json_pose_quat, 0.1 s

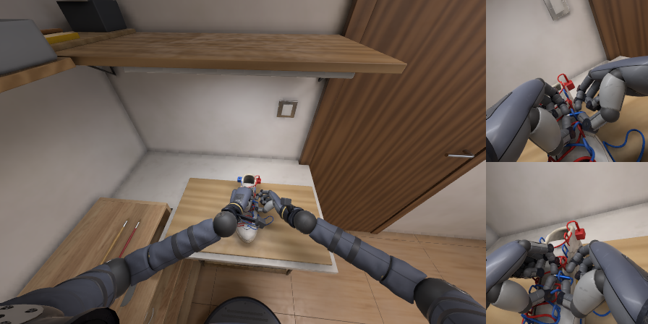R 504 -12 957, 6 85 -52, 100 -8 -3, 5, tips 17 32 106, 18 62 108, 6 43 72, -10 40 65, -21 39 59. L 508 2 964, 38 -27 -88, -91 7 -41, 0, tips 17 -37 105, 19 -52 107, 6 -44 67, -10 -42 59, -22 -41 54. Base. Camera 132 6 1561, 71 6 -70, 8 -100 0
{"right": {"position": [0.504, -0.012, 0.957], "rotation": [0.340, -0.646, -0.587, -0.351], "gripper": 0.005, "thumb": [0.017, 0.032, 0.106], "index": [0.018, 0.062, 0.108], "middle": [0.006, 0.043, 0.072], "ring": [-0.010, 0.040, 0.065], "little": [-0.021, 0.039, 0.059]}, "left": {"position": [0.508, 0.002, 0.964], "rotation": [0.054, -0.639, 0.730, -0.236], "gripper": 0.000, "thumb": [0.017, -0.037, 0.105], "index": [0.019, -0.052, 0.107], "middle": [0.006, -0.044, 0.067], "ring": [-0.010, -0.042, 0.059], "little": [-0.022, -0.041, 0.054]}, "base": [0.000, 0.000, 0.000]}

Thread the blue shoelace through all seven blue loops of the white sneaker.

{"right": {"position": [0.503, -0.014, 0.962], "gripper": 0.006, "thumb": [0.017, 0.032, 0.107], "middle": [0.006, 0.043, 0.074], "ring": [-0.010, 0.040, 0.067]}, "left": {"position": [0.507, 0.005, 0.965], "rotation": [0.048, -0.645, 0.727, -0.230], "thumb": [0.017, -0.039, 0.104], "index": [0.019, -0.050, 0.106], "ring": [-0.011, -0.042, 0.059], "little": [-0.021, -0.040, 0.054]}}
